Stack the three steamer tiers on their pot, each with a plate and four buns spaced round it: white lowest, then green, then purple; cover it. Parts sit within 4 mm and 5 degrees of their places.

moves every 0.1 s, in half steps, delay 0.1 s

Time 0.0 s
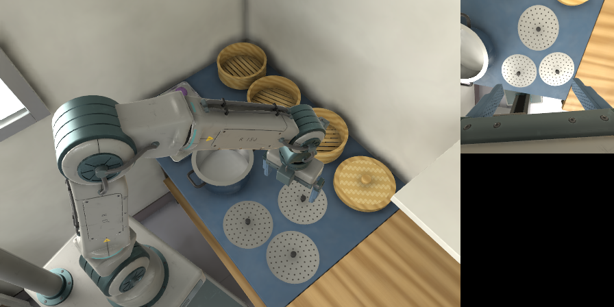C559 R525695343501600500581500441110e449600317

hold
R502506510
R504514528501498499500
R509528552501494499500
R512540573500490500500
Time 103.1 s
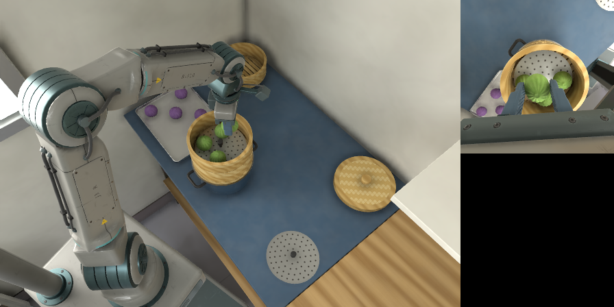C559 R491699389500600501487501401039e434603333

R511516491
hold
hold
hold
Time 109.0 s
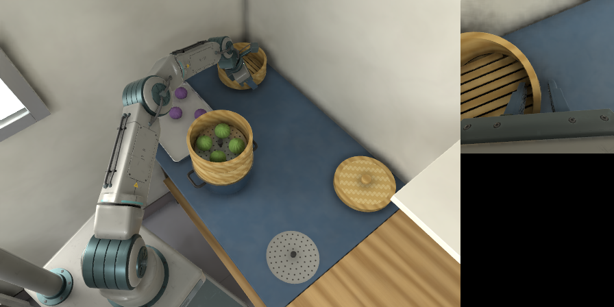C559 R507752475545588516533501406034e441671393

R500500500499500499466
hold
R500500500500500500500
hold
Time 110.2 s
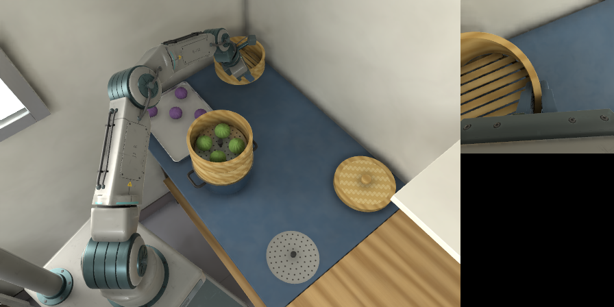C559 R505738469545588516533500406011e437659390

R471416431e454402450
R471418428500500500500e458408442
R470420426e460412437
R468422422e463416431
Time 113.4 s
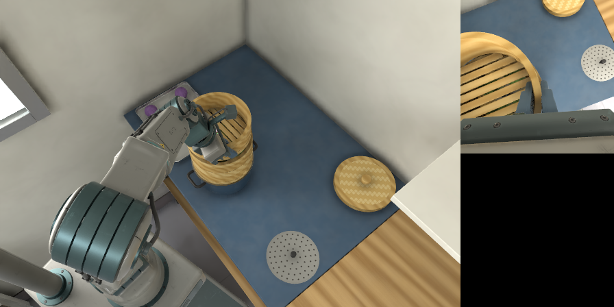C559 R492700370544588517535500406011e457602286

R499514501
R499512501
R500510500
R500510500500500500516
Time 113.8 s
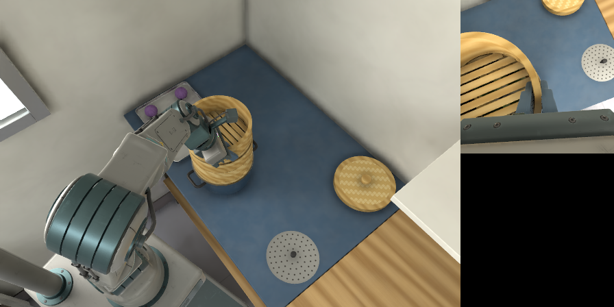C559 R492702370545588517535500406011e456601288

hold
hold
hold
hold
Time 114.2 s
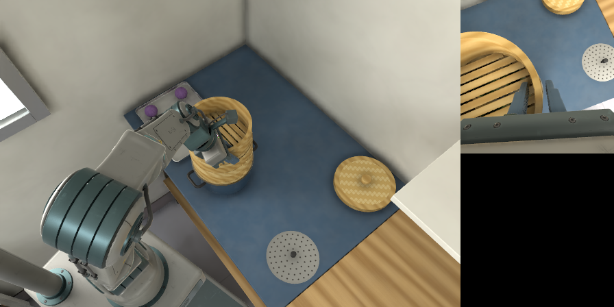C559 R492703370545588517535500406027e454601289

hold
R500480500501500501500
R500456500500500503500
R500428497498500509500e541526443
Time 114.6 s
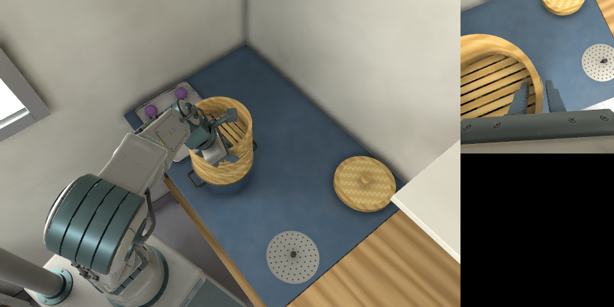C559 R492700370544588517535501406027e456601287

R500412494495500512500e547530440
R517424475495500514500e541532440
R533454455494500513500e533532440
R544506443495500512500e530532449
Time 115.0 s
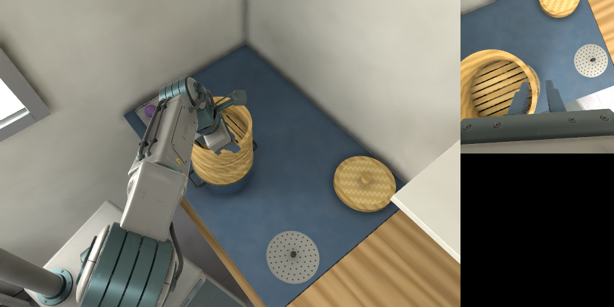C559 R494685366536592514535501406027e464607275

R547552440496500513511e529530459
R547576443495502514500e528528469
R543582444494502513500e530528476
R541582446495500512500e532530477
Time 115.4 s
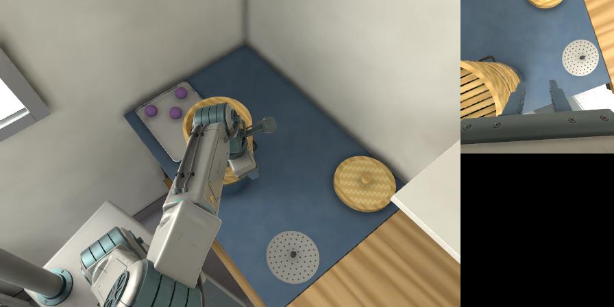C559 R504696353527596511534501406038e471614265

R543582444495500512500e536534476
R543580444496500513500e537538477
R543580444496500513500e540544477
R543580444495502512500e540546477
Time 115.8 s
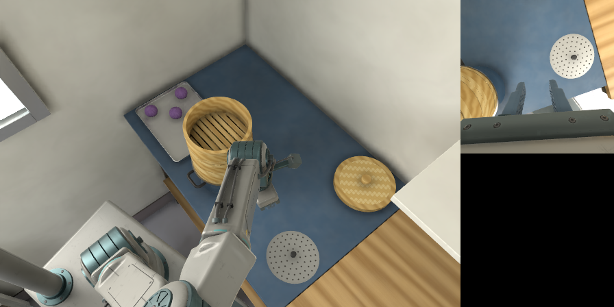C559 R513714341517598507534501406038e478622260

R543582444495502512500
R544580446495500512500
R543580447495500512500
R542576449495500512500
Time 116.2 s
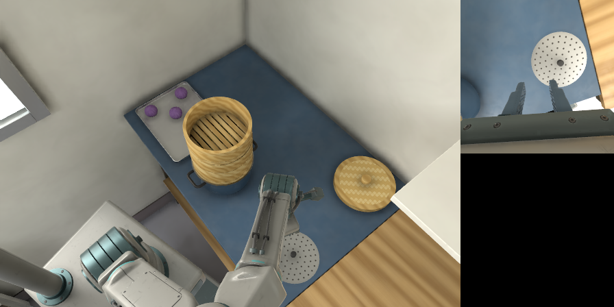C559 R523732330508600504534501406038e487633255

R536568452495500512500
R527552465498500509500
R517534478e514532488
R509516490
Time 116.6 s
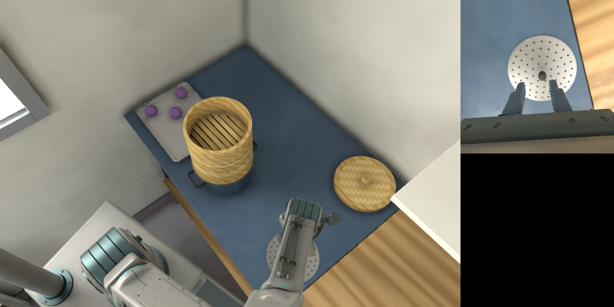C559 R530745321500600501534501406038e494643251

hold
hold
R500498500
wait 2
R500512500499502501500
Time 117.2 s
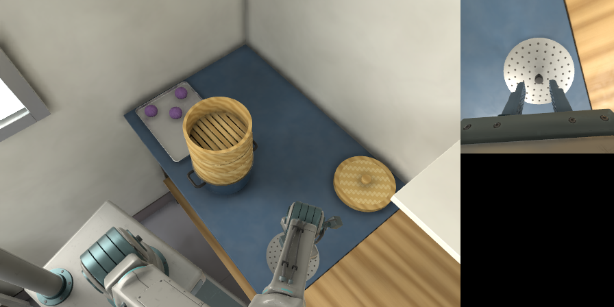C559 R531747320501600501534501406038e495645250

R500526497
R501540496
R498546496
R499538499
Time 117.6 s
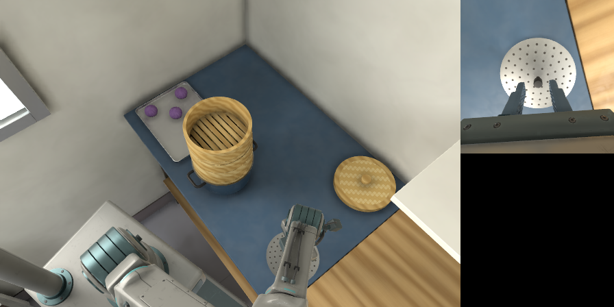C559 R531752319500600501533501406038e497648250

R500526500
R500514500
hold
hold
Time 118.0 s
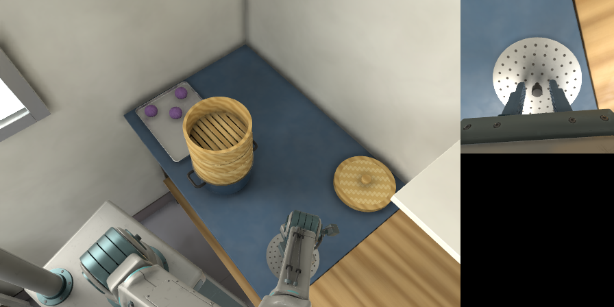C559 R530758319500600501533501406038e499652251

R500498500499500499462
hold
R500500500500500500500
hold
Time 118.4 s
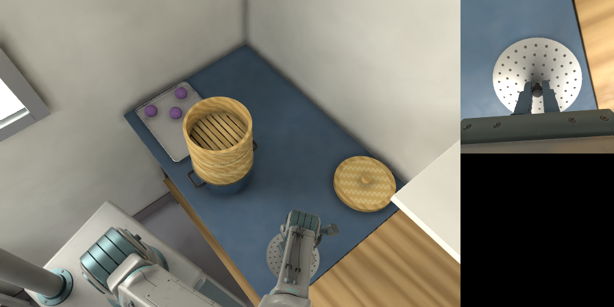C559 R531758319501600500533500406015e499651251

hold
hold
R500484500
R499464501
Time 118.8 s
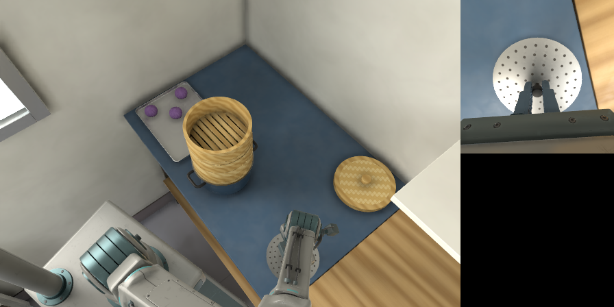C559 R530758319500600500533500406015e499651251

R495440506
R492420512
R485406519e466452502
R480402525e466454504
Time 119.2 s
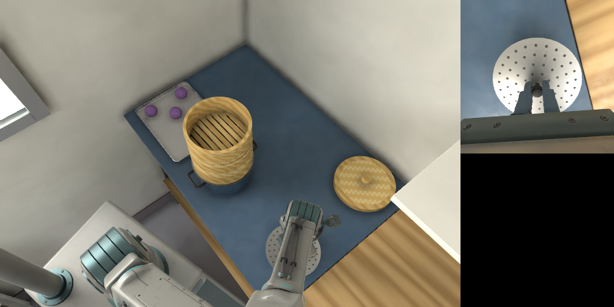C559 R529743321501600500533500406015e494644251

R477404531
R476406535
R472408540
R469410542
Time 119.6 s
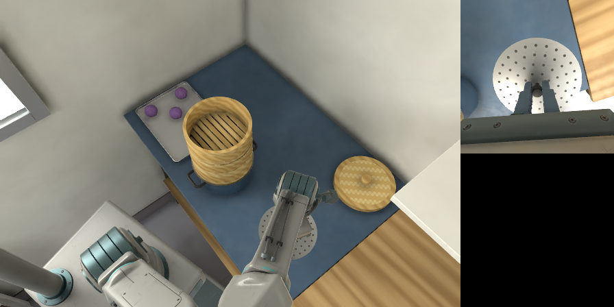C559 R524722327501600500533500406015e487633253

R470412545e478466524
R467414548e483470525
R463420553e483468531
R459424560e485466538
